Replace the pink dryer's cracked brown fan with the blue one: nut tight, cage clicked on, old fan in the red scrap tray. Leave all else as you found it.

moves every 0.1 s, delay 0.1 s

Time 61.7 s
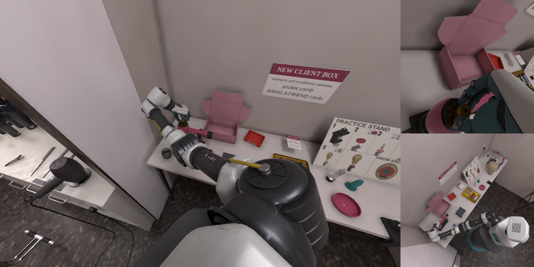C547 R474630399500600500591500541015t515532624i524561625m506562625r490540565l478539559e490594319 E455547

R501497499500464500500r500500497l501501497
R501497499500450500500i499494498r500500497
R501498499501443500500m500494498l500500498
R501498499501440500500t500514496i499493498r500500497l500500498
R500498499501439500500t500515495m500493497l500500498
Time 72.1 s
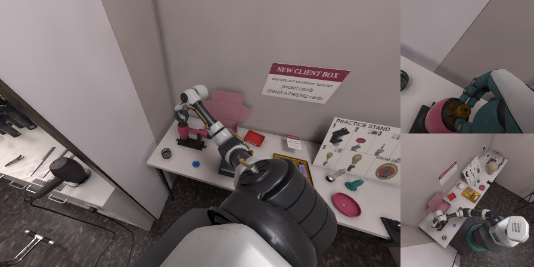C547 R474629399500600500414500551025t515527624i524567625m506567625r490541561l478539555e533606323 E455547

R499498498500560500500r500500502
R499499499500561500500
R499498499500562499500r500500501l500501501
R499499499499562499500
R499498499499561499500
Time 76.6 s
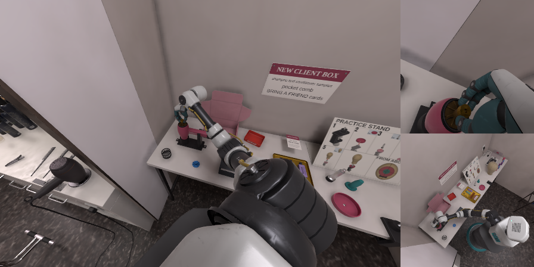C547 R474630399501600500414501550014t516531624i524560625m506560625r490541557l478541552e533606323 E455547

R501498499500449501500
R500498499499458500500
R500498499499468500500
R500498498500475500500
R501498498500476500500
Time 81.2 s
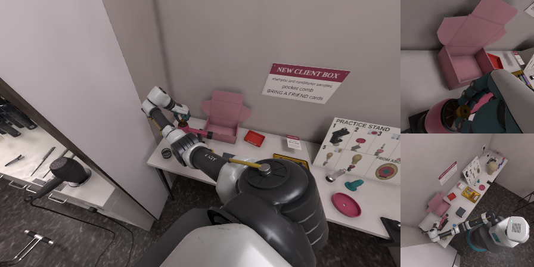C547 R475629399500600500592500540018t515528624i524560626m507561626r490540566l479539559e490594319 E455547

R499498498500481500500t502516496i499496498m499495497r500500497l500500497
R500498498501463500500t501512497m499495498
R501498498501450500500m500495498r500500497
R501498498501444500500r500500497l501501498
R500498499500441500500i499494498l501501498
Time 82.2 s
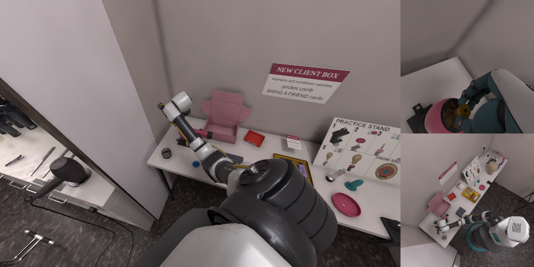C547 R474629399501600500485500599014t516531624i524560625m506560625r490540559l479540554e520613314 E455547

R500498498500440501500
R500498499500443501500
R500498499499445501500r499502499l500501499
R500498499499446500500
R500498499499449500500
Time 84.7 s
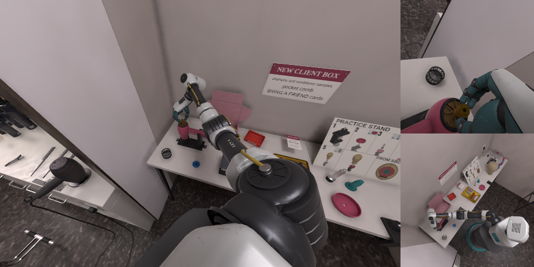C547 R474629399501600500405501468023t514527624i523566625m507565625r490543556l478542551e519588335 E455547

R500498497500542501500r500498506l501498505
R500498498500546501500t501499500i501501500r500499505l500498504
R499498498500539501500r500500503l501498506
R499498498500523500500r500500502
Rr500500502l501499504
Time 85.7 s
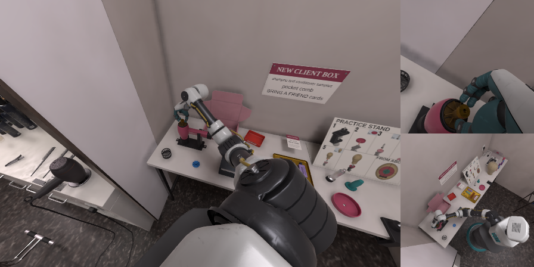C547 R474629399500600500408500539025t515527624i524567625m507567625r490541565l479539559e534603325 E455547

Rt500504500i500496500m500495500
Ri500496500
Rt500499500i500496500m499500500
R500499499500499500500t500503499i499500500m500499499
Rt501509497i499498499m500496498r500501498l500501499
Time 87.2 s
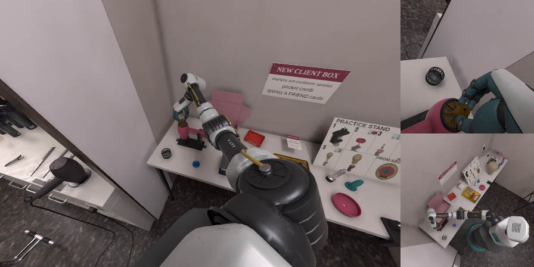C547 R474629399500600500408500460015t515532624i524562625m507561625r490540559l479539553e516585336 E455547

R500498497
hold
Rr499501499l500501499
hold
hold
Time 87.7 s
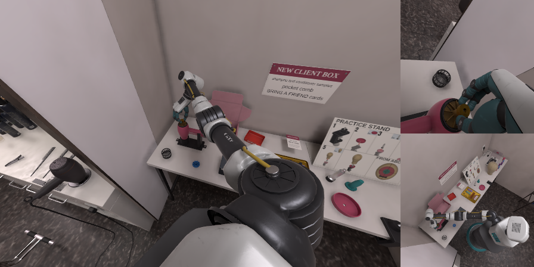C547 R474629399500600499414500449014t515532624i524561625m505561625r490541556l478541551e511577338 E455547

Rr500502499l500501500
R500498496
hold
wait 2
R501497497
R501496497
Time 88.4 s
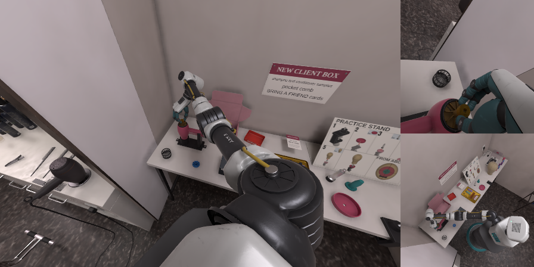C547 R474629399500600499414500449014t515532624i524561625m505561625r490543556l478542551e511578338 E455547

R501495497
R500495497
R500494497
R500494497t500513496m501494498
R500493497
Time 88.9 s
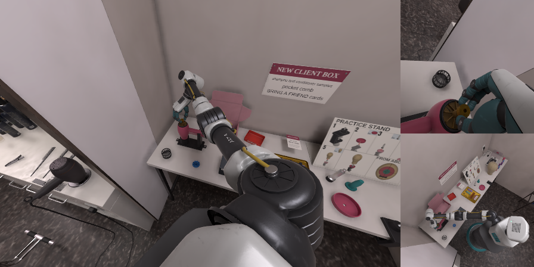C547 R474628399500600499414500449014t515532624i524561625m505561625r490543556l478542551e511579338 E455547

R501493497
R501493498
R501494498
hold
hold
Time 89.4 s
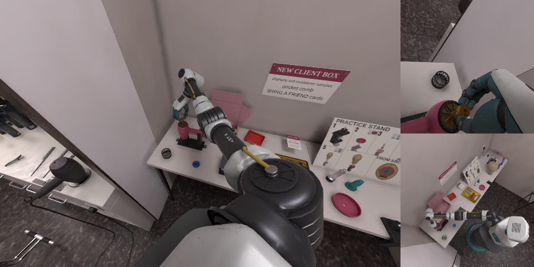C547 R474626399500600499414500449014t514532624i524561625m507561625r490543556l478542551e512578338 E455547

R500498497
hold
R500489495501503500500
R500478492501507500500
R500478487501512500500
R500487481500517500500
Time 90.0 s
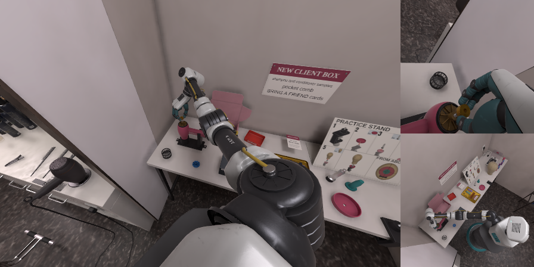C547 R474622398500600500412500453014t514532624i524561625m507561625r490543556l478542551e515582337 E455547

R500497477499521500500
R501503472499523500500
R503508466500524501500t502513496m499492497
R506513459500525500500
R509517453500526500500
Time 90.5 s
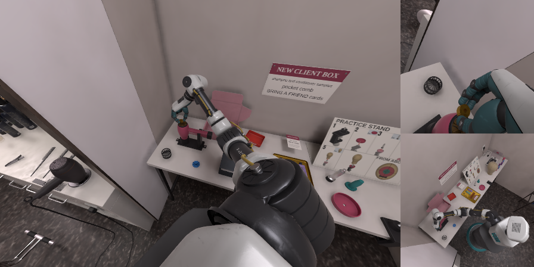C547 R475621388501600500401501485014t514532624i524561625m507561625r490543556l478542551e535599329 E455547

R510521448499528500500
R509527447499529501500
R505534451499531501500
R498544468500530501500
R490554486500528500500
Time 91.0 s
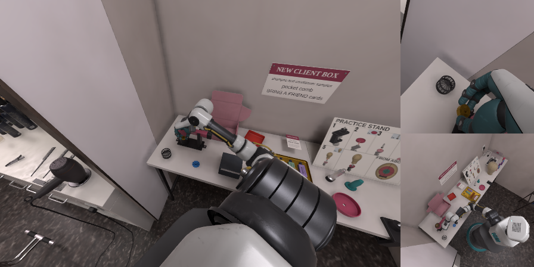C547 R479633365500600500405500531014t515532624i524561625m506561625r490543556l478542551e560609311 E455547

R484558504500524500500
R481559513500520499500
R484552514500515499500
R488546511500510499500
R493537506501506500500
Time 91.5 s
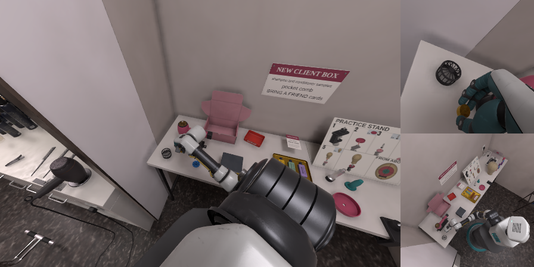C547 R474658365500600500423500563014t515532624i524561625m506561625r490543556l478542551e542627290 E455547

R496532503
R498526500
R499522500t502509497i499496498m500495497
R499513500
Ri499496499
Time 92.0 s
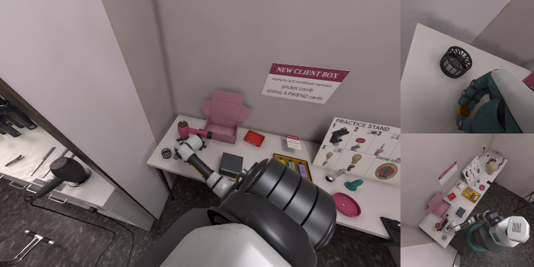C547 R471676367500600500427500569014t515532624i524561625m506561625r490543556l478542551e536628286 E455547

R500499499
hold
hold
hold
hold
R499499500t500510497i499494498
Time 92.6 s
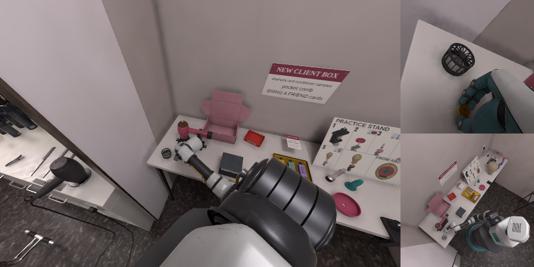C547 R471677367500600500427499569015t516532624i524562625m506561624r490543556l478542551e535629286 E455547

R499499501
hold
hold
hold
Rt500506498i499497499m500497499
Rt500501500i500499500m500499500
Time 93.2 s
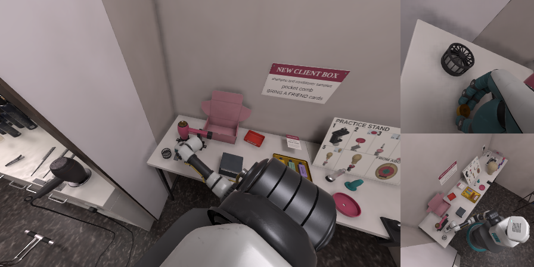C547 R471677367500600500427500569015t516531624i524561625m506561625r490543556l478542551e535628286 E455547

Rt500498500i500502500m500502500
R499497499t500497500i500504500m500504500
R499490499t500495500i500507500m500507500r500499501l500499501
R500482499t500495500m500506500r500499502l500500503
R500473499i500504500r500498506l501498505
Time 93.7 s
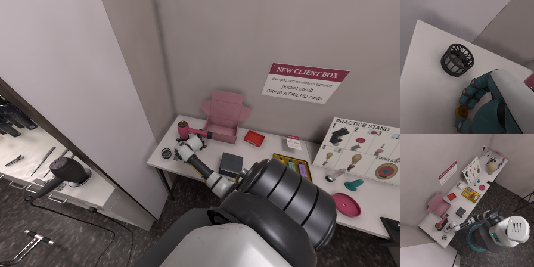C547 R471676367500600500427499569022t515528624i524565625m506565625r490543556l478542551e535628286 E455547

R500469499r500499504l500499503
R499476499r500497504l501498505
R500488499r500499505
Rl501499503
Rl500500502
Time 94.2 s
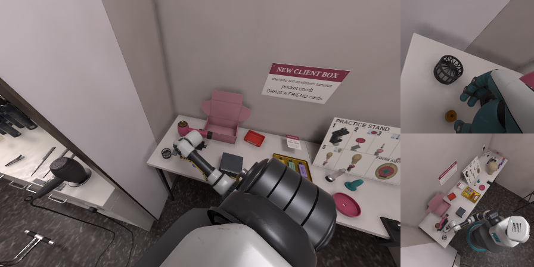C547 R471666367499600500427499569030t515524624i524569625m506569625r490540563l478539558e537628288 E455547

Rl500500501
Rt500499501i500502501r500500501
Rt499492502i498511502m499493496
Rt500479502i496524502m499479478
Rt500470499i492531498m500477463
Rt500472497i494525496m500483458
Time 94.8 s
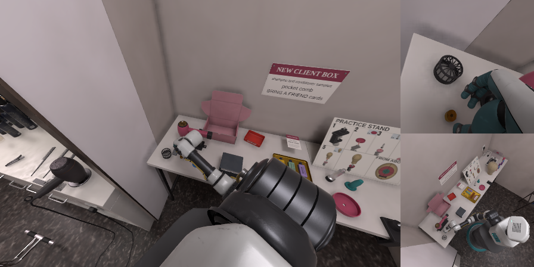C547 R471666367500600500427499569035t515520625i523576627m506565622r490540566l478539559e537628288 E455547

Rt500482497m500494474
Ri497505498m501498489
Rm501500495
Ri499501500m501500496
hold
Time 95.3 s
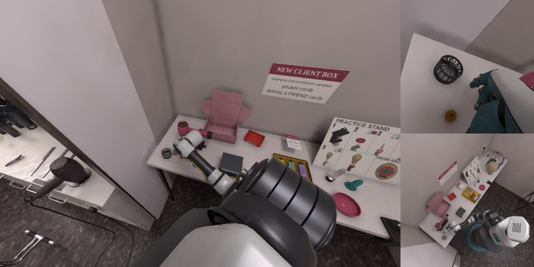C547 R471666367500600500427499569071t515488623i515605623m506543578r490540566l478539559e537628288 E455547

hold
hold
R504483495498506501500t500511501i500488502
R510467490497512503500
R516449485496518506500t500514501i500487501
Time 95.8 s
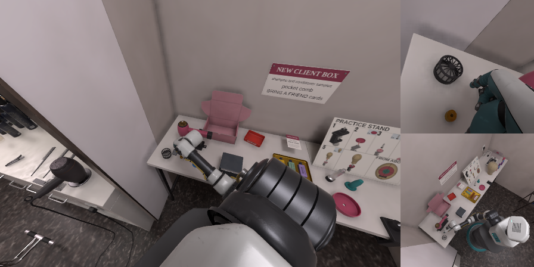C547 R472665367499600499429500570068t515490624i515604624m507543574r490540566l478539559e538628288 E455547

R519442483496522507500t500512500i500489500
R519437486495527509500t500513500i500489500
R517438492495532511500t500513500i500488500
R513446502496536514500t500512500i500489500
R508456512498539515500t500510500i500488500
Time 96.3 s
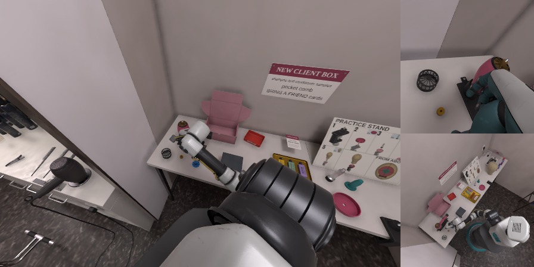C547 R480638361485599496462498592037t515511624i515583626m507543574r490540566l478539559e549625290 E455547

R504464520500541516500t500509500i500488500
R501471524500540515500t500509500i500489500
R498475531501540515500t500509500i500494500
R495479538503539514500t500500499i500497499
R490486549505538513500t501506498i501491498m500500498r500500499l501500499
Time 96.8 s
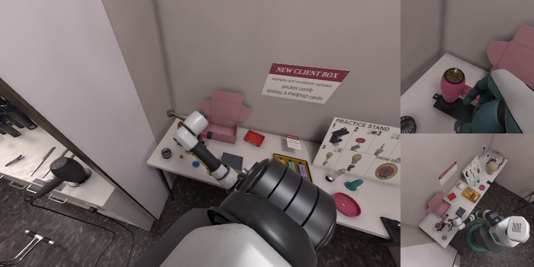C547 R482621371461591513527498596015t515525625i515567626m507543574r490540566l478539559e539625294 E455547

R485493556506535512500t500501499i500497499m500501500r500501500l501500500
R483503555506530509500t501508499i501493499m500500499r500500499l500500499
R486511545506523506500t501511498i501491497m500500497r500500497l500500497
R491518525504513503500t501513497i502489496r500500497l501500497
R496520509t499496502i498507502m500500502r500500501l500500501
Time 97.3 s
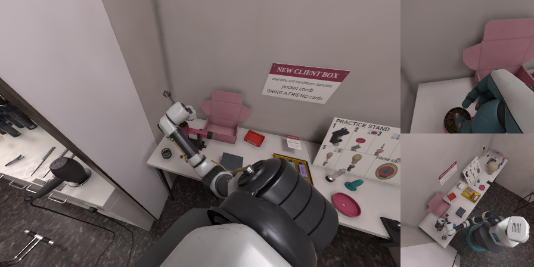C547 R476619396461582542573500568003t516533623i516558624m507543573r490540565l479539558e516621301 E455547

R500514500m500500502r500500502l500500502
Ri498511503
R500500499m499500501r500500501l500500501
R499499499500500500500t500499500i500501500
hold
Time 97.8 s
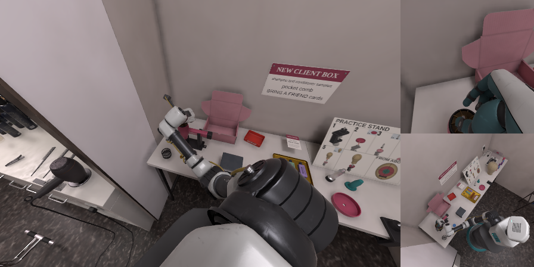C547 R475625399461580545576500565010t515529625i515564625m507543573r490540565l479539559e515621301 E455547

R499504499
R499514499
R499519498
R500516498
R500508499
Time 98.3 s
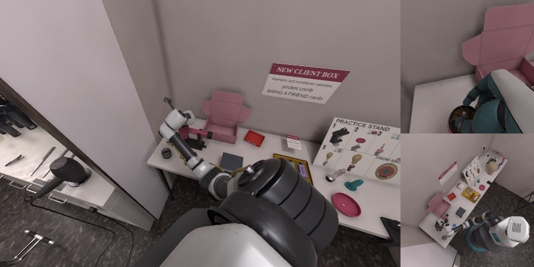C547 R475630399462581545576500565010t515529625i515565625m506543574r490540566l478539559e516622299 E455547

R500503499
hold
hold
Rt499505500i500495500
hold
Rt499505500i500495500
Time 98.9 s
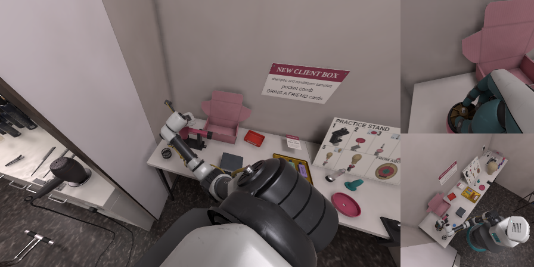C547 R475632399461580545576500565009t516530625i515564625m506543574r490540566l478539559e516623299 E455547

Rt499505500i501495500
Rt499500500i501495500
Rt499504499i501496499
Rt499507498i500494498m500500497r500500498l501501498
Ri500495498r500500497
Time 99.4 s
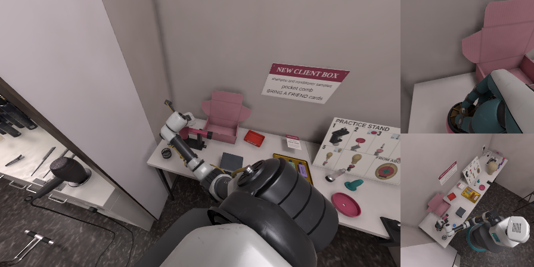C547 R475632399461580545576500565003t516533625i516559626m506543574r490540566l478539559e516623299 E455547

Rt499509498i501493498m501500497l501500497
Rm501500497r500500497l500500498
Rm500500497r500500497l500500498
hold
Rm500500497r500501498l500501498
R500499499
R500495499
R500490499r499501499
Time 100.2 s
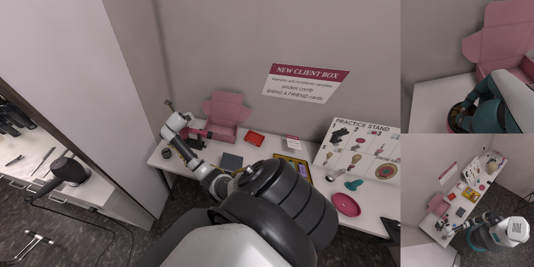C547 R475632399461580545576500565002t516534625i516559626m507544567r490541560l479540554e516623299 E455547

R500484499t500507498i501494498
R500480499t500506498
R500472499r500500501
R503466500500501500500t501506498m500500501l500500501
R520469504500507500500
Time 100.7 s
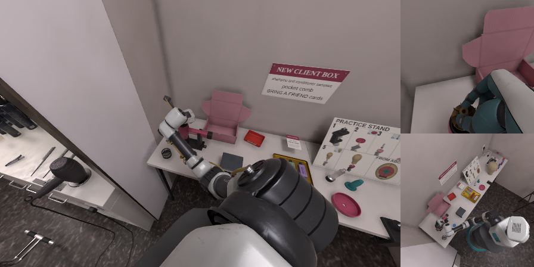C547 R475625399461580545576500565002t516534625i516559626m507544567r490541559l478541554e515621301 E455547

R539478510500514500500
R556488515500519500500
R564494517500522500500
R568498518500523500500
R568498518500523500500
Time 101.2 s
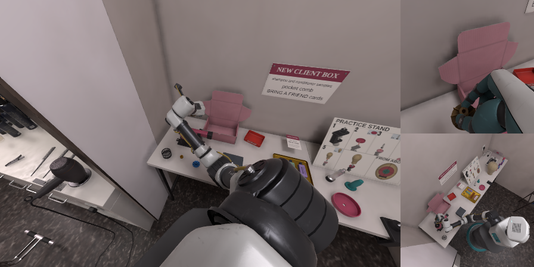C547 R494616405472580553589500546002t516534625i516559626m507544568r490541560l478541555e525617310 E455547

R566498518500523500500
R566499518500523499500
R567504515500522499500
R567510510500520499500
R566519502500516500500
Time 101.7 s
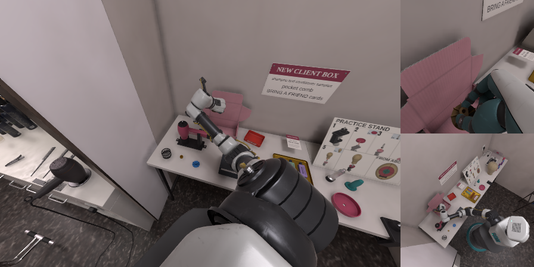C547 R524617414492580559599500514002t516534625i516559626m507544568r490541560l478541555e542609319 E455547

R565526495500513500500
R562531490500511500500
R560533487500510500500
R559535487500509500500
R559535487500509500500
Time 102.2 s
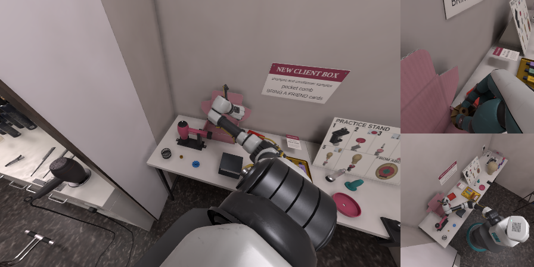C547 R559630414507580559599500488002t516534625i516559626m507544568r490541560l478541555e565601316 E455547

R559535488500509500500
R558535488500509500500
R553533488499508499500
R546530489500507499500t501507498
R530530492500505500500t502508498
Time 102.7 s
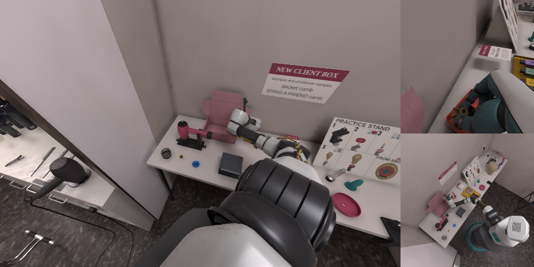C547 R587648408516580558596500474002t516534625i516559626m507544568r490541560l478541555e578594312 E455547

R514527496t501507498
R501517498m500500499r500500499l501500499
R498506499
Rt500506499
R499498499
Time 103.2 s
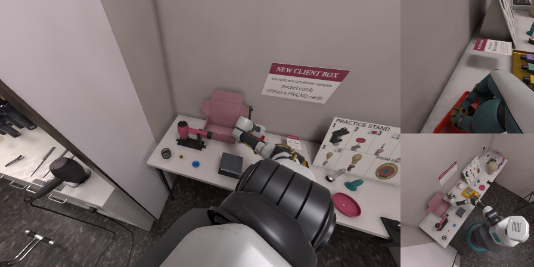C547 R596659406518580557595500469002t517534625i516559626m507544567r490541560l479541554e574600310 E455547

Rm500500501r500500501l500499501
R501505497
R504518493
R505528492
R503530495
